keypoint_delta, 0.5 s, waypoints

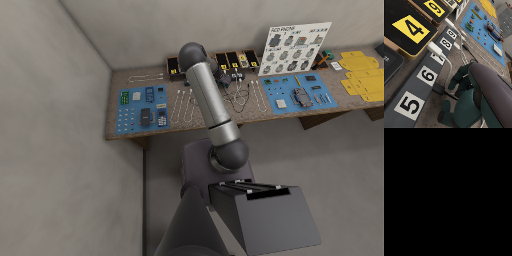R 227 779 637, 0 100 0, 99 0 13, 11, tips 17 29 106, 18 65 108, 7 43 74, -10 40 66, -22 39 59. Base. Camera 794, 0 93 36, 100 0 0

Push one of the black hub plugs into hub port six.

R501500500509499501489500499t500505500i501490500m500500500r500500500l501500499 B500500500
